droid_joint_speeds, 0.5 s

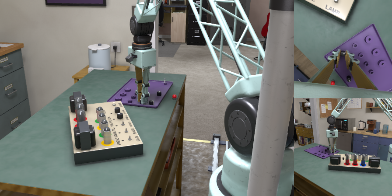R joints 36 41 101 0 38 -100, 664 -465 33, 0 0 -100, 89 -45 1, 22. Torso joints 101. Base. Camera -98 750 595, 48 -80 -37, -86 -52 -1

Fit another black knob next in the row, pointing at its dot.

[-0.01, -0.08, -0.02, 0.00, 0.10, -0.06, 1.00, 0.000, 0.000, 0.000, 0.000]
